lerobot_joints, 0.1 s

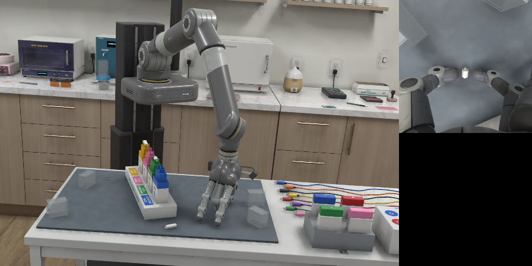R joints 2 60 -3 84 -7 43 39, 680 -42 11, 0 0 -100, 54 -84 0, 23, tips 0 -24 158, 30 124 157, 0 22 160, -30 125 157. Torso joints 891. Base. Camera 1775 -869 697, -80 52 -30, 53 85 6
{"j1.pos": 1.8, "j2.pos": 59.5, "j3.pos": -3.0, "j4.pos": 83.8, "j5.pos": -6.5, "j6.pos": 42.6, "j7.pos": 39.3, "grip.pos": 15, "thumb_x.pos": 0.0, "thumb_y.pos": -24.4, "thumb_z.pos": 157.5, "index_x.pos": 30.3, "index_y.pos": 124.3, "index_z.pos": 157.2, "middle_x.pos": 0.0, "middle_y.pos": 21.9, "middle_z.pos": 159.6, "ring_x.pos": -30.3, "ring_y.pos": 124.7, "ring_z.pos": 156.7, "t1.pos": 890.9, "forward.pos": 0.0, "left.pos": 0.0, "turn_left.pos": 0.0}

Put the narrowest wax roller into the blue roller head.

{"j1.pos": 1.8, "j2.pos": 59.5, "j3.pos": -3.0, "j4.pos": 83.9, "j5.pos": -6.5, "j6.pos": 42.4, "j7.pos": 39.4, "grip.pos": 14, "thumb_x.pos": 0.0, "thumb_y.pos": -22.4, "thumb_z.pos": 157.7, "index_x.pos": 30.3, "index_y.pos": 124.3, "index_z.pos": 157.1, "middle_x.pos": 0.0, "middle_y.pos": 19.9, "middle_z.pos": 159.6, "ring_x.pos": -30.3, "ring_y.pos": 124.8, "ring_z.pos": 156.7, "t1.pos": 890.8, "forward.pos": 0.1, "left.pos": 0.0, "turn_left.pos": 0.0}
